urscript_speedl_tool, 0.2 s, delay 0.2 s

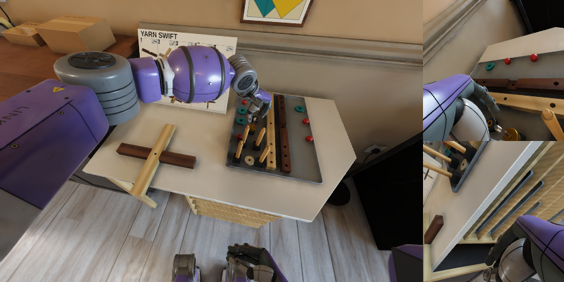R 54 483 -15, -95 14 27, 29 66 69, 4, tips 15 37 124, 21 56 126, 4 57 126, -12 57 122. L 165 401 400, 0 100 0, -84 0 -54, 41, tips 15 -19 124, 23 -75 125, 6 -75 125, -10 -40 66. Base. Head 2 54. Camera 499, 0 81 58, 100 0 0

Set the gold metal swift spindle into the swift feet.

speedl(in_tool([0.000, 0.000, 0.000, 0.00, 0.00, 0.00]), a=5) # right
rq_move(243) # right
set_thumb([0.000, 0.000, 0.000]) # right
set_index([0.000, 0.000, 0.000]) # right
set_middle([0.000, 0.000, 0.000]) # right
set_ring([0.000, 0.000, 0.000]) # right
speedl(in_tool([-0.001, -0.002, 0.098, 0.00, 0.00, 0.00]), a=5) # left
rq_move(152) # left
set_thumb([-0.001, -0.011, 0.000]) # left
set_index([0.000, 0.007, 0.000]) # left
set_middle([0.000, 0.007, 0.000]) # left
set_ring([0.000, 0.000, 0.000]) # left
set_base([0.000, 0.000, 0.00])
set_head([0.00, 0.00])
